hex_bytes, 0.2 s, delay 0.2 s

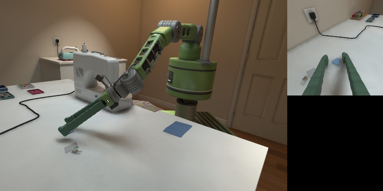R -288 350 675, -79 60 -10, -13 0 99, 66. Camera 386, 2 29 96, 100 -7 0

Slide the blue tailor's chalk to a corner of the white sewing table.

7E87FD82C800800800879
